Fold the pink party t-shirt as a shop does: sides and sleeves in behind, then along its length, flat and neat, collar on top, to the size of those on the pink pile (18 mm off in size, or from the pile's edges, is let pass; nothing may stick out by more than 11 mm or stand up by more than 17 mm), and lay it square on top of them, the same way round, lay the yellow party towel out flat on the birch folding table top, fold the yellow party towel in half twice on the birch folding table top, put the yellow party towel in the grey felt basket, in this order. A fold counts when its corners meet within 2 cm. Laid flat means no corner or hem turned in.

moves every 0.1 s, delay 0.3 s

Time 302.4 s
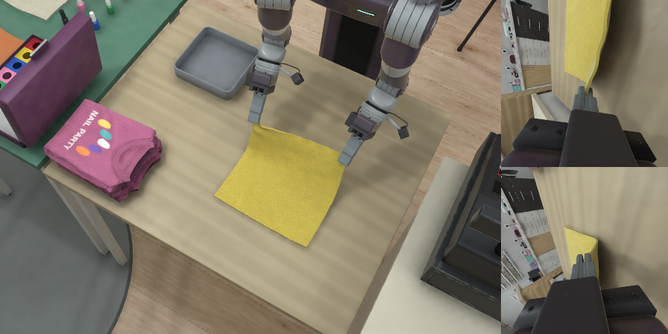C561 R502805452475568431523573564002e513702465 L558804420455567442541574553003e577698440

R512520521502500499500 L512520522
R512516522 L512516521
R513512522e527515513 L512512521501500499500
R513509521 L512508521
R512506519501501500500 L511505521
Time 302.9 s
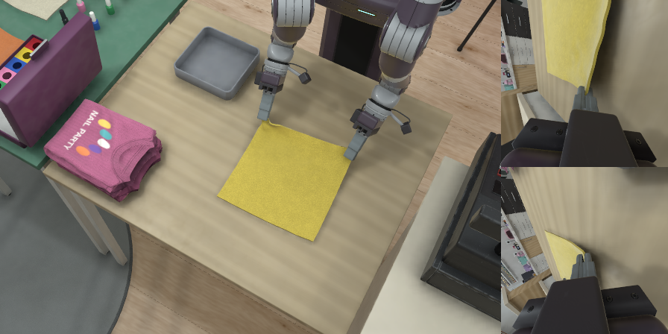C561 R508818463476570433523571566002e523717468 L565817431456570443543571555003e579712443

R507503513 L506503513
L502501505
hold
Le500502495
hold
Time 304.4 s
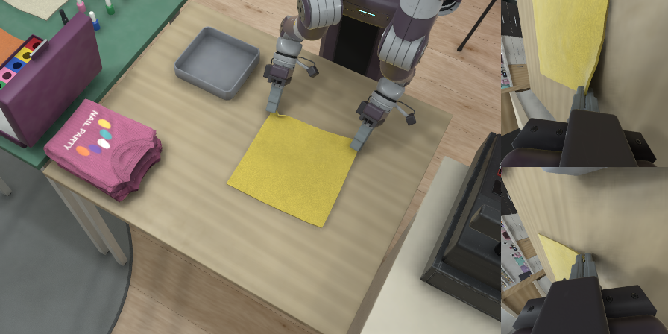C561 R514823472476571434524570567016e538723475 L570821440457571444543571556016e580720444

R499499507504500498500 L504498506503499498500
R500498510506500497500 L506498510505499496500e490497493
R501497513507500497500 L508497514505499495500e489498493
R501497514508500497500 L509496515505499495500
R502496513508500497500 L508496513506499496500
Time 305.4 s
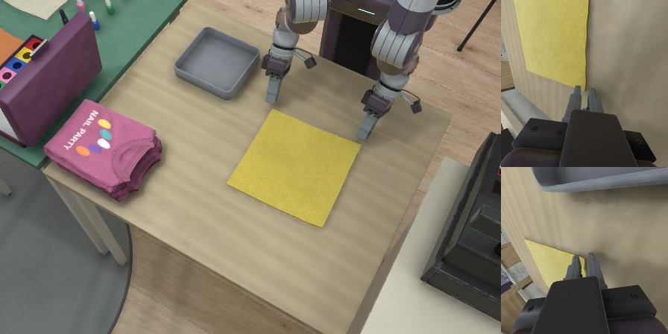C561 R514820480482584449528554579016e530715471 L576819448466582454548557566016e575716443

R503485495514504494500 L497487499513497491500
R503487494514504494500 L496488498513497491500
R503490492513505494500 L495490497512497492500
R502493491511506494500 L494493495511498493500
R502494488511506494500 L493494493511499493500
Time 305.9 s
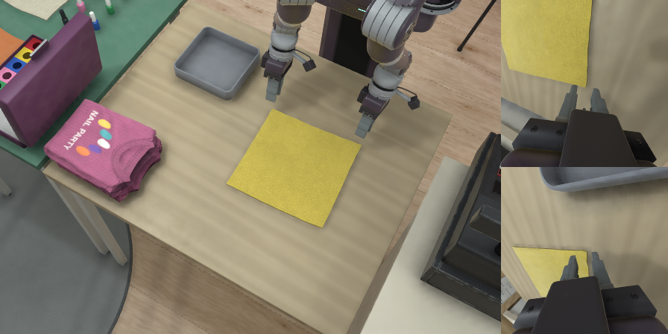C561 R515814478488595471538531587028e523698466 L575813448481594473552533579028e567699440

R502495486511505494510 L492495491511500493510
R501495483510505494500e494490499 L491496490511500493500e492487486
R500496483510505495500 L491497490510499493500
R500497488506504496500 L494498494507499495500
L498499498
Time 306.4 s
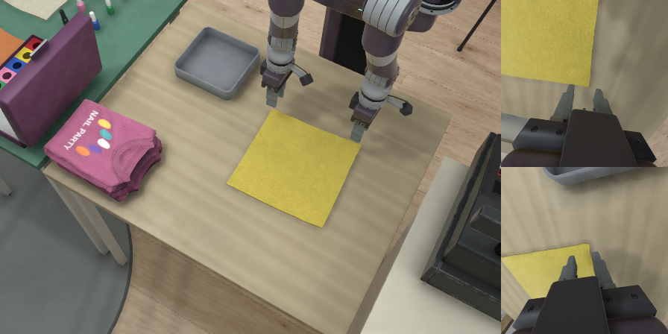C561 R516811472496600492548509587039e518685464 L571810445494599492553510584038e565686437

R500499501500500500500
hold
hold
hold
hold
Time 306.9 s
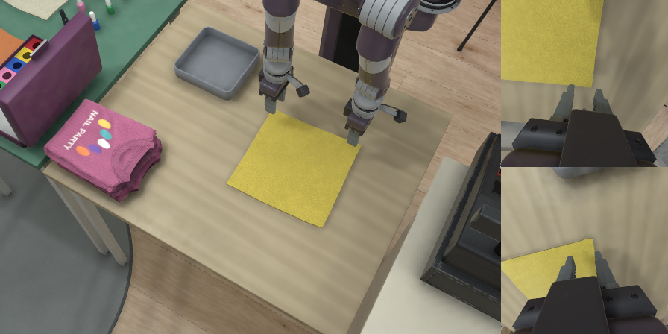C561 R516810468500600499552500585038e516682463 L569809442500600500552500585038e563683434

hold
hold
L500499501
hold
hold
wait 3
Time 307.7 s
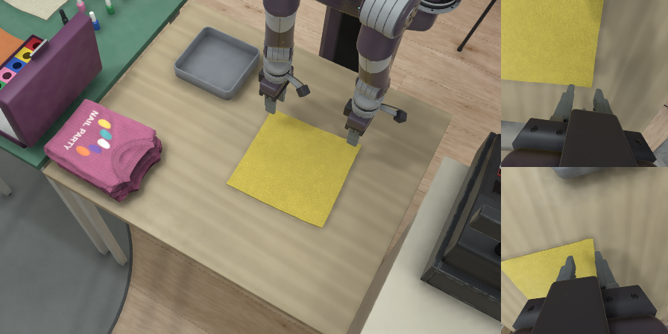C561 R516810468500600499552501585038e516682463 L569809442500600500552500585038e563683434

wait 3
R501509500500499500500 L500509499500499500500
R501519500500498500500 L501519498500498500500
R500524500501497500500 L501523497500497500500
R500523500500496500500 L500523497500496500500
R500520500500497500500 L500520498
R500516501500497500500 L501516500499497500500
R500511501 L501510501
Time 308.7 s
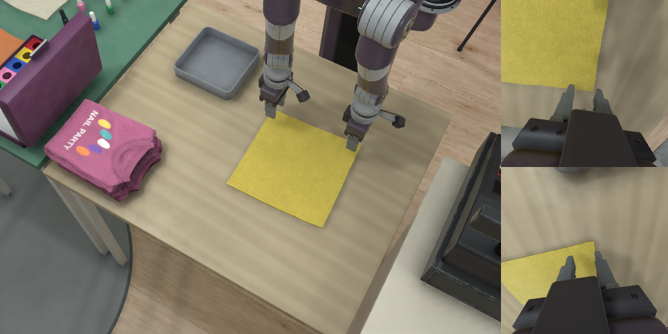C561 R516817468500600500550500587038e516689462 L569816441500600500550500587038e563690432

R500507501 L500506501
R500503501 L500503501
hold
hold
hold
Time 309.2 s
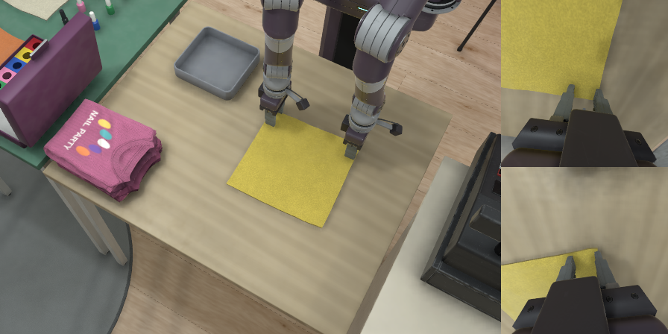C561 R516825468500600500546500589038e516697461 L569824440500600500546500589038e563698431

hold
R500501501 L500500501
L500501501
R500501501 L500502501
hold
R500501500
R500502501
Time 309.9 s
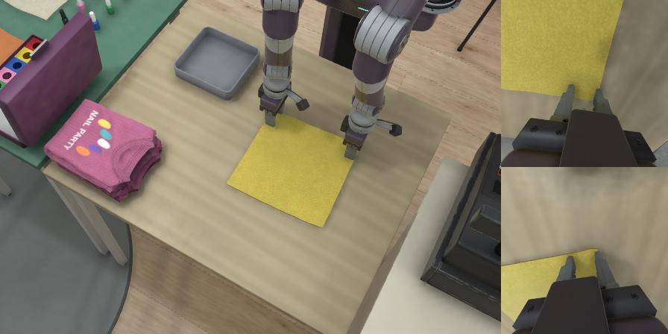C561 R516826468500600500546500589038e516698462 L569824440500600500546500589038e563698431

L500501501
R500501500500500500495 L500502500501500500495
R499501499 L499501499
R499502499500500500494 L499501499500500500494
R499502498 L499502499
R499501499500500500496 L500501499500500500496
R499501498 L499501498
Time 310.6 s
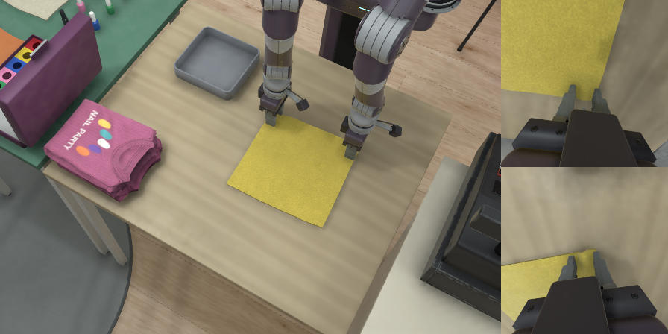C561 R516826468500600500546500589033e516698461 L569824440500600500546500589033e563698431

R499501498500500500494 L499502499500500500494
R499502498 L499502499
R499502499500500500496 L500501499500500500496
R498501498 L499501498
R498501498500501500493 L499502498500500500493
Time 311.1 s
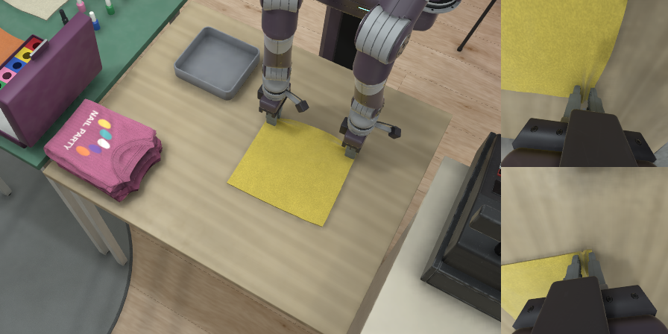C561 R515826467500600500546500589017e515698461 L568825439500600500546500589018e563698431

R498502497500501500493 L499502497500500500493
R499502498 L499501498
R499501498
hold
R500502499500500500490 L500502500500500500490
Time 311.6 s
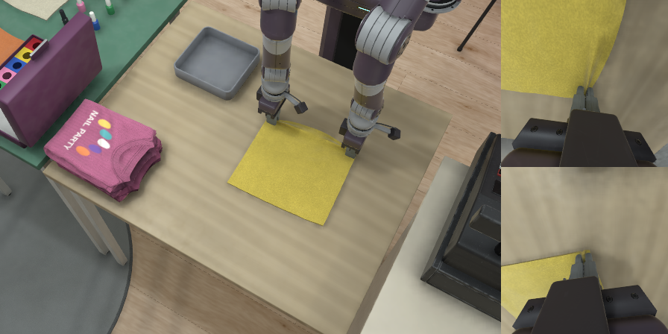C561 R515826466500600500547500588006e514698461 L568824438500600500547500588006e563698431

R500502500
L500502500
hold
hold
hold
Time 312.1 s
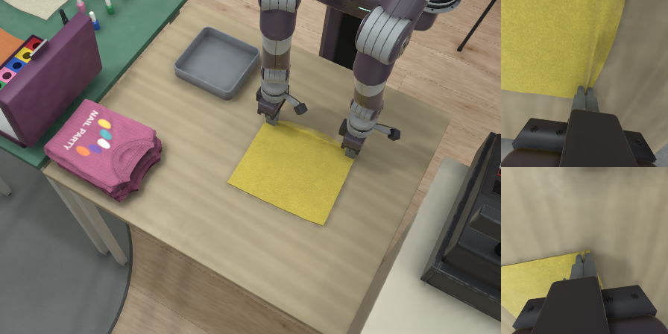C561 R515826465500600500547499588004e514698461 L568825438500600500547500588004e563698430

Re501502505
hold
R499499499 L499499499
R498494496 L498495496500499500500
R497490493499499500500 L497490493
R496486493 L496486492
R495484493 L495484492
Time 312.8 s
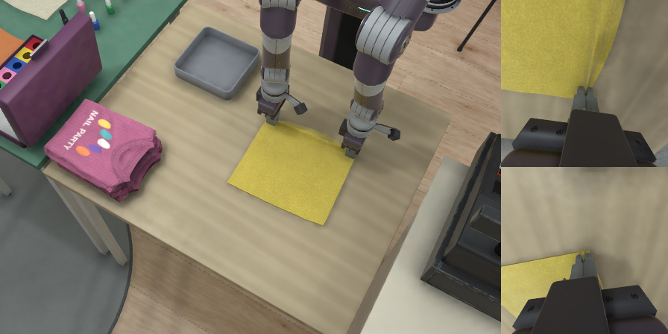C561 R514825465500600500547499588004e514697463 L568824438500600500547500588004e563698430

R495483491 L495483491500499499500
R494483489501499500500 L494483489
R493482488e496485506 L493483487501500499500
R492482486502500499500e496486511 L493482486e501491498
R493482485 L493482485502500499500e502484497
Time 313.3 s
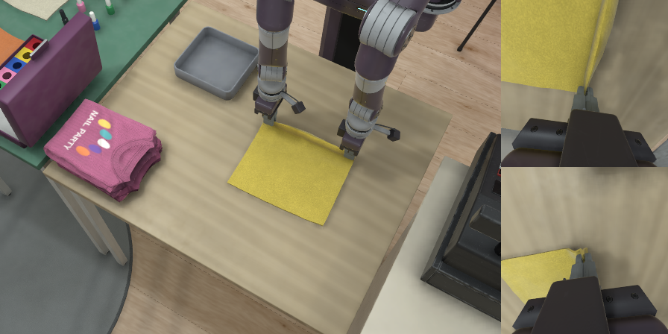C561 R512819460500600499546500589004e513690463 L565818433500600500545500589004e564691430

R493484483502500498500e497493503 L492484484e500486494
R491487482502500498500e496497502 L490488482502500499500e498491492
R489490480503500498500e491498496 L489491480503500498500e498497496
R488492479503500498500 L489493478504500498500e501499495
R488496478503500499500 L489495477503499498500e500503492
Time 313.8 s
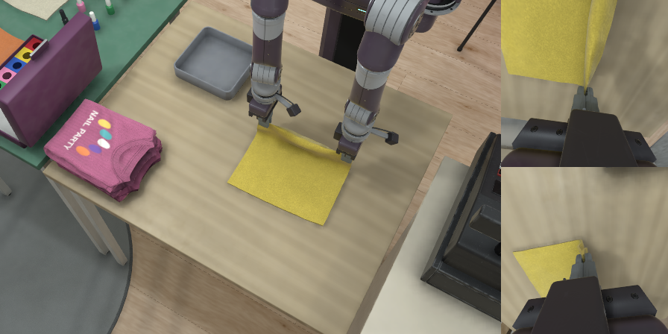C561 R508810452501600502545497589004e510683466 L562809425502600502545497589004e564682429

R490501479503500499500 L490500480503499499500
R490506481502500499500 L490506481502500499500
R490510482502500498500 L490511482502500499500
R491513483502500498500 L491514483502500498500
R492514483502500499500 L491515483502500499500
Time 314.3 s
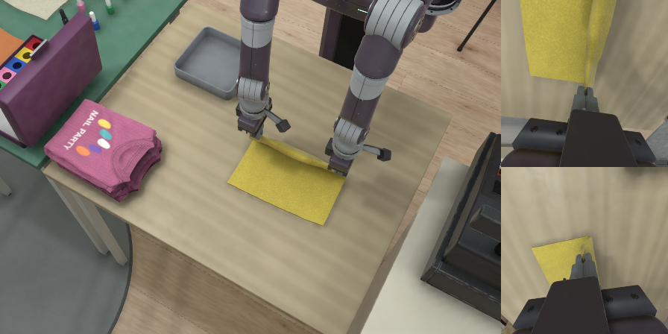C561 R502807441504600508545491589004e506685464 L556806414505600508545490589004e564682425

R492514484501500499500 L492514484501500499500
R492513485501500499500 L493513486501500499500
R493512487 L493511487
R493511488501500499500 L493511488501500500500
R494510489 L494510489501500500500
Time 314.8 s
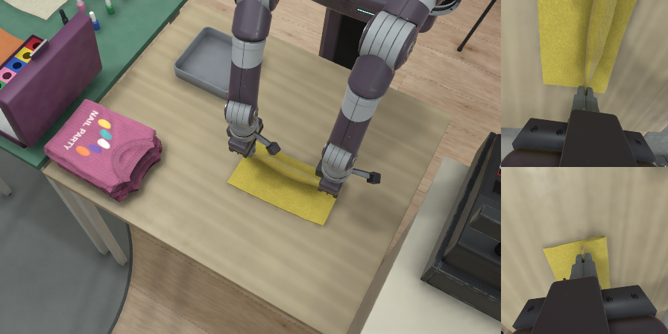C561 R497814431507599512545486588004e503698461 L551813404507599513544486588004e563693422

R495509490 L495510490501500499500
R496507493500500500500 L497507493
R498503497 L499503497
hold
L500499501
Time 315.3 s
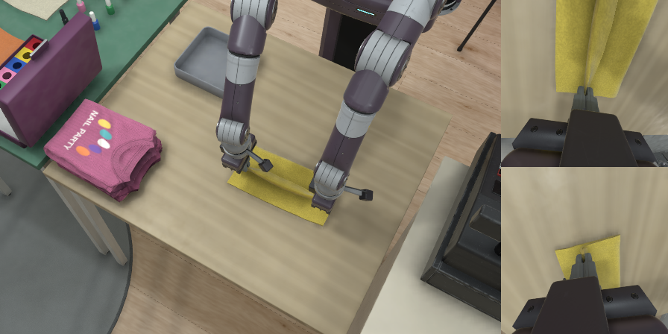C561 R494821425508599514545484588004e502710460 L548819397509599515544483588004e563704421

hold
R500499500 L499498500
R499497498 L498497498499500501500
R498496497499500500516 L498496496499500502516
R497496495499500501500 L497496495498500502500
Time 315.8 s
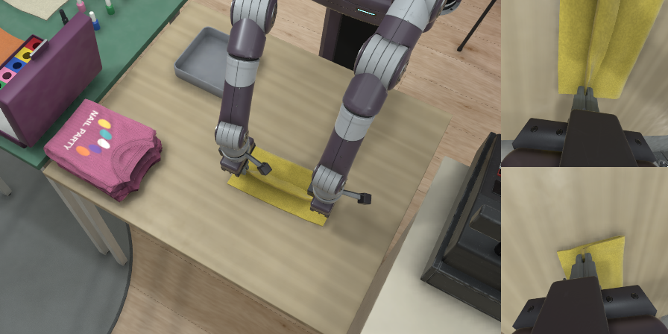C561 R493822424508599514545484588004e501712460 L547820396509599515544483588004e563706421

R496497493498500502528 L496496493497500502536
R496497492497500502500 L495498492497500502500
R495497491496500502500 L495498490496500502500
R494498489495500502500 L495498490496500502500
R494498490495500503500 L494497490496500502500
